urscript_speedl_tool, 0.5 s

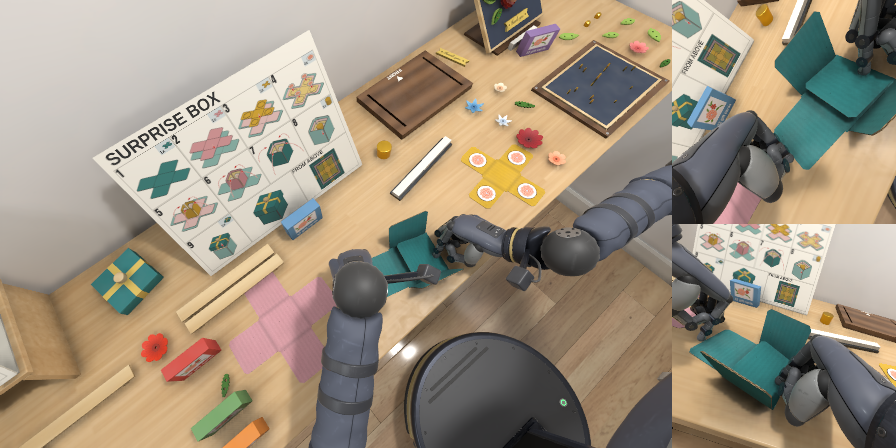R 168 637 216, -44 89 -12, -56 -17 81, 0, tips 21 44 80, 17 48 124, 6 44 75, -10 40 66, -22 39 59. L 14 641 149, 5 97 -26, 15 -26 -95, 0, tips 21 -44 80, 18 -45 123, 6 -43 75, -10 -40 66, -23 -39 60. Base. Camera 653, -6 91 41, 100 6 0

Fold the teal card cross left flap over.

speedl(in_tool([0.000, 0.000, 0.000, 0.00, 0.00, 0.00]), a=5) # right
rq_move(255) # right
set_thumb([0.000, 0.000, 0.000]) # right
set_index([0.000, 0.000, 0.000]) # right
set_middle([0.000, 0.000, 0.000]) # right
set_ring([0.000, 0.000, 0.000]) # right
set_little([0.000, 0.000, 0.000]) # right
speedl(in_tool([0.015, 0.001, -0.013, 0.00, 0.00, 0.00]), a=5) # left
rq_move(255) # left
set_thumb([0.000, 0.000, 0.000]) # left
set_index([0.000, -0.009, 0.003]) # left
set_middle([0.000, 0.000, 0.000]) # left
set_ring([0.000, 0.000, 0.000]) # left
set_little([0.000, 0.000, 0.000]) # left
set_base([0.000, 0.000, 0.002])
